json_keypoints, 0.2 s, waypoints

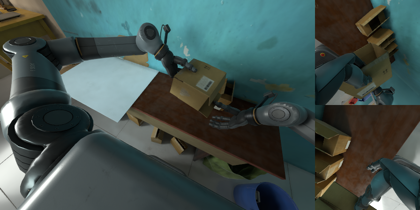R 473 -103 696, 22 91 -35, -7 -34 -94, 96, tips 17 -13 122, 29 105 124, 6 107 125, -18 107 121. L 508 61 855, 2 -100 -2, -13 -2 99, 0, tips 17 -41 123, 24 -54 124, 6 -53 125, -13 -51 121. Camera 114 32 1138, 51 25 -82, 44 -90 0
{"right": {"points": [447.5, -212.8, 737.8, 477.6, -83.5, 749.9, 469.0, -123.4, 641.3], "thumb": [16.6, -13.3, 121.7], "index": [29.0, 105.1, 123.8], "middle": [5.6, 107.3, 124.7], "ring": [-18.0, 107.2, 121.3]}, "left": {"points": [505.6, 180.7, 857.4, 506.2, 60.5, 865.2, 508.9, 60.9, 845.4], "thumb": [16.6, -40.6, 123.2], "index": [24.1, -54.1, 124.3], "middle": [5.6, -52.7, 124.6], "ring": [-12.9, -51.1, 120.8]}}

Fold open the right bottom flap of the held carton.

{"right": {"points": [447.4, -201.9, 741.9, 477.5, -72.7, 755.0, 469.3, -111.8, 646.1], "thumb": [16.7, -13.2, 121.9], "index": [28.8, 106.6, 124.0], "middle": [5.6, 107.5, 124.7], "ring": [-17.7, 106.3, 121.5]}, "left": {"points": [506.1, 180.5, 858.0, 506.5, 60.3, 865.6, 509.4, 60.7, 845.8], "thumb": [22.7, -68.2, 110.3], "index": [23.1, -37.4, 115.9], "middle": [5.6, -45.4, 121.2], "ring": [-12.8, -47.5, 119.1]}}
